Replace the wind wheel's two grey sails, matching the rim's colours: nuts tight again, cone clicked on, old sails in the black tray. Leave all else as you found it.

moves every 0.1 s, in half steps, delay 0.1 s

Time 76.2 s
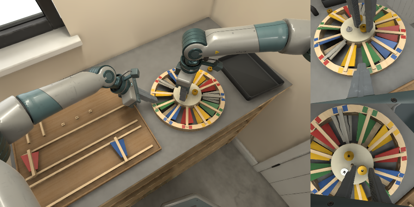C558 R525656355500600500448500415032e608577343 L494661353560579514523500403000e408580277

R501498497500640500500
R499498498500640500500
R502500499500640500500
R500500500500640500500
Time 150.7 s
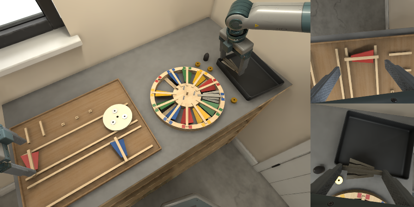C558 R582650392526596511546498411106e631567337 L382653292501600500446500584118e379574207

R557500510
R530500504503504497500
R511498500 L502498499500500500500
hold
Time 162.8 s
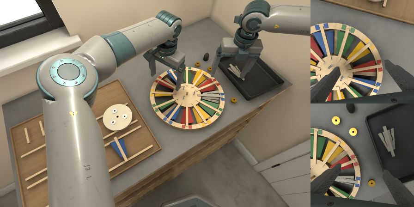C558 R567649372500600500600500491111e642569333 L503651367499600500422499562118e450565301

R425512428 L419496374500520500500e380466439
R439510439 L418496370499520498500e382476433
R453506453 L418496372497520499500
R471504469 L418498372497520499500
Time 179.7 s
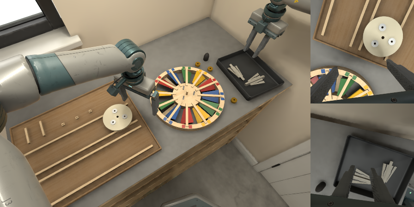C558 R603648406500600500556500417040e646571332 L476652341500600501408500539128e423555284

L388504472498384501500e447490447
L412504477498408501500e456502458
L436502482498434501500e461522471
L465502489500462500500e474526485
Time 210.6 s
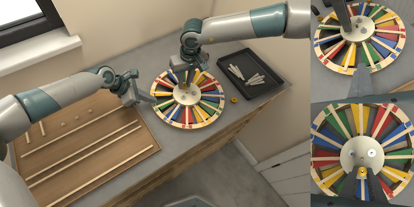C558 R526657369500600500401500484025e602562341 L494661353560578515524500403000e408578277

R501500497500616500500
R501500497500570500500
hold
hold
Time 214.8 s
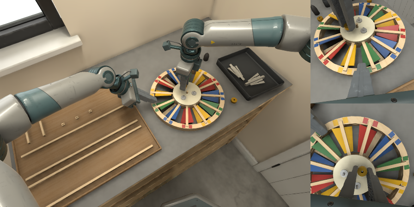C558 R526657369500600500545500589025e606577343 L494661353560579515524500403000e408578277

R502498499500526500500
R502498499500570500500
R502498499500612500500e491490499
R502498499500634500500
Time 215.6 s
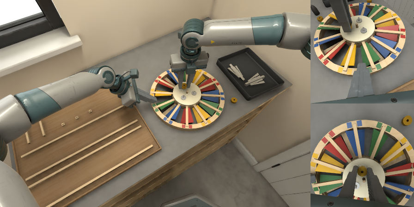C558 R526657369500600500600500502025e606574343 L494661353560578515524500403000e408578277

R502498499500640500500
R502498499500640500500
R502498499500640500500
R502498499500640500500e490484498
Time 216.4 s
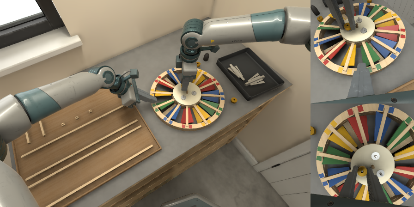C558 R526658369500600500477500403025e604568342 L494661353560578515524500403000e408578277

R502498499500642500500e488480497
R501498497500640500500
R501498497500640500500
R501498497500640500500
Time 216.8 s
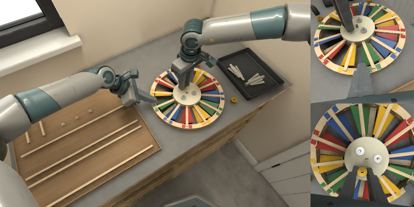C558 R526658369500600500417500444025e603565341 L494661353560578515524500403000e408578277

R501498497500640500500e485480496
R501498497500640500500
R501498497500614500500
R501498497500570500500
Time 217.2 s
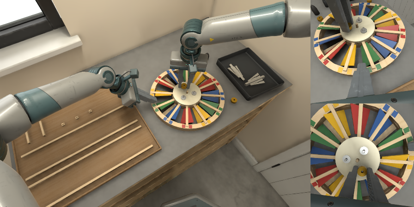C558 R526658369500600500406500533025e601560340 L494661353560579515524500403000e408578277

hold
hold
hold
hold
R501498497500500500510
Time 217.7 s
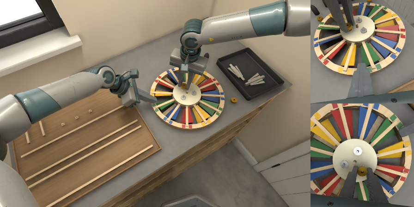C558 R526658369500600500411500545025e600560340 L494661353560579515524500403000e408578277

R501498497500500500507
hold
hold
R502496499
R502490499
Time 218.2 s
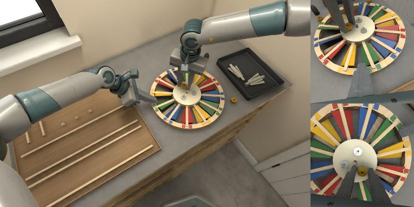C558 R526658369500600500411500545032e600560340 L494661353560579515524500403000e408578277

R502486499500474500500
R502488499500428500500
R502494499500388500500e504520505
R502498499500368500500
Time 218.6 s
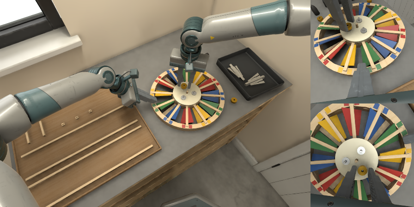C558 R526656369500600500402500522032e601560340 L494661353560578515524500403000e408578277

R499498498500362500500
R501498497500360500500
R501500497500360500500
R502500499500360500500e502524506
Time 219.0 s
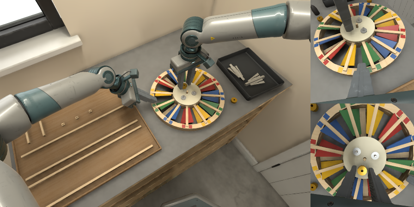C558 R526656369500600500419500442032e603564341 L494661353560579515524500403000e408578277

R500500500500360500500
R500498500500360500500
R501498497500360500500
R501498497500360500500e502520504
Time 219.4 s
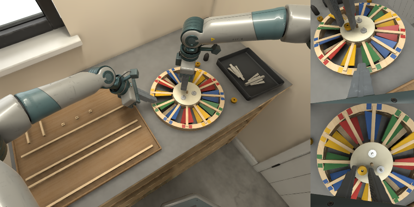C558 R526656369500600500491500400032e604568342 L494661353560579515524500403000e408578277

R501500497500360500500
R500498500500360500500
R502500499500360500500
R502500499500360500500e499518503
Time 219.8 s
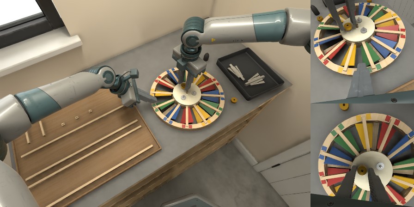C558 R526656369500600500569500428032e605571342 L494661353560579515524500403000e408578277

R502498499500360500500
R499498498500360500500
R499498498499360498500
R501500497499360498500e496514502
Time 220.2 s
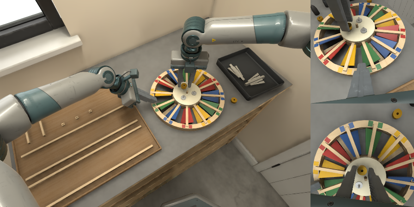C558 R526656369500600500600500505032e606573343 L494661353560579515524500403000e408578277

R501498497500360500500
R502498499500360500500
R502502499500384500500
R502510499500430500500
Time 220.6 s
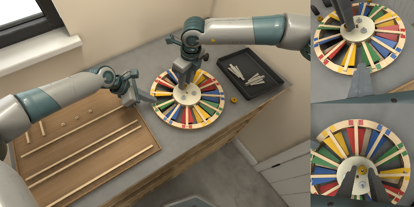C558 R526656369500600500562500578032e606576343 L494661353560579515524500403000e408578277

R499512498
hold
R499502498502500499468
R502498499
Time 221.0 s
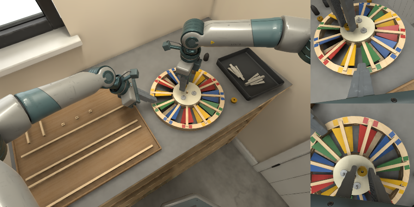C558 R526658369500600500545500589025e606578343 L494661353560579515524500403000e408578277

hold
hold
R502498499500526500500
R502498499500570500500e497494499
R502498499500612500500
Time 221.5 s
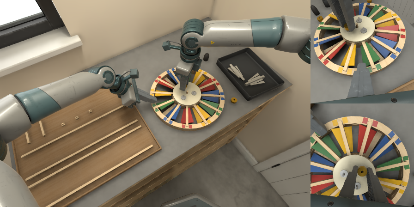C558 R526658369500600500552500585025e606577343 L494661353560578515524500403000e408578277

R502498499500632500500
R502498499500640500500e493486499
R502498499500640500500
R502498499500640500500
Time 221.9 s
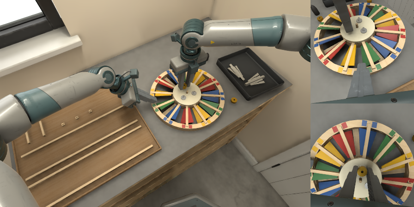C558 R526658369500600500594500533025e606576343 L494661353560578515524500403000e408578277

R502498499500640500500
R502498499502640499500
R502498499500640500500
R502498499500640500500e488484498
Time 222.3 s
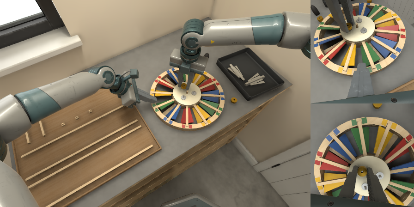C558 R526658369500600500587500451025e605573343 L494661353560578515524500403000e408578277

R502498499500642500500
R502498499500642500500
R502498499500640500500
R502498499500640500500
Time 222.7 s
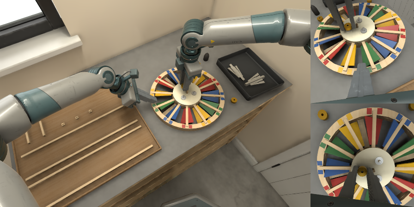C558 R526658369500600500519500402025e605570342 L494661353560578515524500403000e408578277

R502498499500640500500e488484498
R502498499500640500500
R501498497500640500500
R501498497500640500500
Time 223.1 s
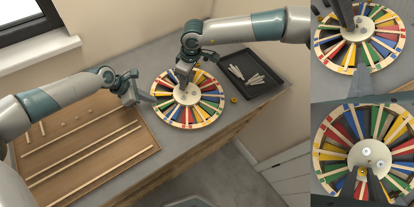C558 R526658369500600500439500421025e604567342 L494661353560579515524500403000e408578277

R501498497500640500500e485480496
R501498497500640500500
R501498497500640500500
R501498497500616500500
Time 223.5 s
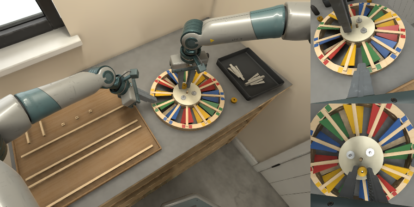C558 R526658369500600500400500494025e602564341 L494661353560579515524500403000e408578277

R501498497500570500500
hold
hold
hold
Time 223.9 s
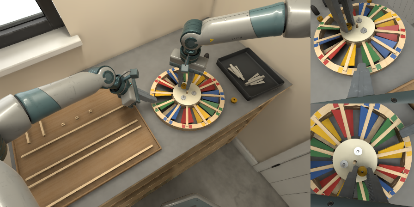C558 R526658369500600500410500544025e601561341 L494661353560579515524500403000e408578277

hold
R501498497500500500510
R501498497500500500507
R502498499
hold
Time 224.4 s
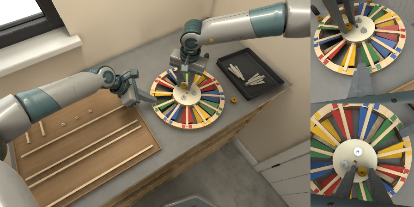C558 R526658369500600500411500545032e601561341 L494661353560579515524500403000e408578277

R502494499
R502488499
R502484499500476500500
R502488499500434500500
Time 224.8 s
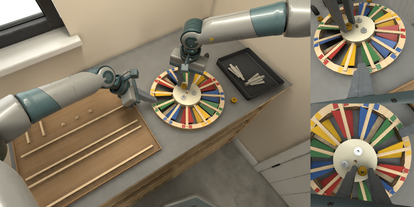C558 R526656369500600500409500542032e601561340 L494661353560579515524500403000e408578277

R501494497500394500500e502520506
R501498497500374500500
R499500498500368500500
R499500498500366500500
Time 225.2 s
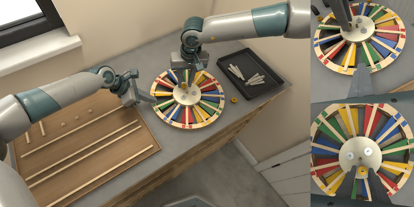C558 R526656369500600500401500484032e602563341 L494661353560579515524500403000e408578277

R500500500500366500500e500520504
R502500499500366500500
R502498499500368500500
R501498497500368500500
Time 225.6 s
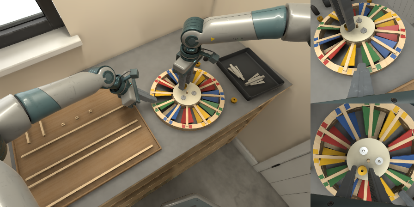C558 R526656369500600500444500417032e603566342 L494661353560579515524500403000e408578277

R502498499500368500500
R501500497500366500500
R502498499500366500500e499516503
R499498498500366500500
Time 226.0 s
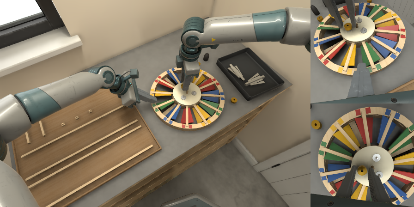C558 R526656369500600500532500405032e605571342 L494661353560579515524500403000e408578277

R499498498500368500500
R501500497500368500500
R502500499500366500500
R502498499500366500500e494512502
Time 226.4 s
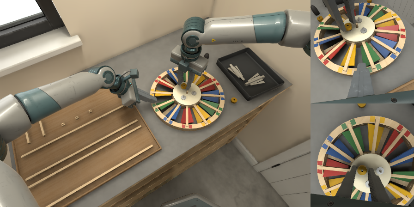C558 R526656369500600500586500449032e606572343 L494661353560579515524500403000e408578277

R502502499499390498500
R501510497500434500500
R501514497
hold
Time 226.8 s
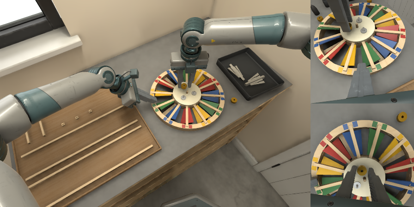C558 R526657369500600500600500505032e606574343 L494661353560579515524500403000e408578277

R500502500502500499468
hold
hold
hold
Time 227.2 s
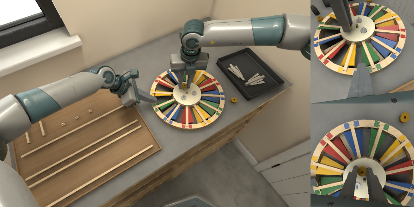C558 R526658369500600500600500506024e606575343 L494661353560579515524500403000e408578277

R502498499500524500500
R502498499500568500500
R502498499500606500500
R502498499500626500500
